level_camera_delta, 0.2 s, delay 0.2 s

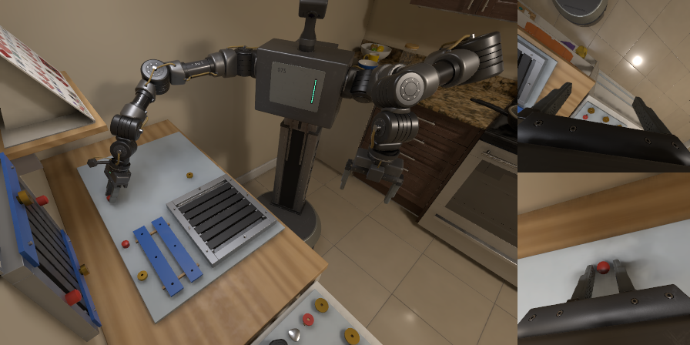R -535 741 673, -38 87 -33, -65 0 76, 34. L 319 502 502, 0 100 0, 91 0 -41, 110. Base. Camera 1621, 3 66 75, 100 -4 0

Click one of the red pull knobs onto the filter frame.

R500501500500500500477 L500500500 B500500500
